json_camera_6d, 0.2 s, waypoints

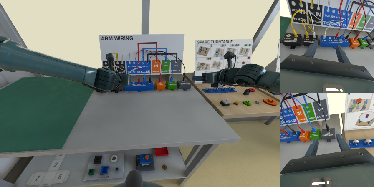R 322 -85 544, -21 -12 97, 97 -14 19, 60. L -85 -73 525, 13 -14 98, 99 9 -12, 60. Base. Camera 376, 0 -81 -59
{"right": {"position": [0.322, -0.085, 0.544], "rotation": [-0.114, -0.983, -0.144, 0.972, -0.140, 0.191], "gripper": 0.060}, "left": {"position": [-0.085, -0.073, 0.525], "rotation": [0.068, -0.987, -0.146, 0.989, 0.086, -0.120], "gripper": 0.060}, "base": [0.000, 0.000, 0.000]}

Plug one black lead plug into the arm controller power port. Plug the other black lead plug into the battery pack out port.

{"done": true}
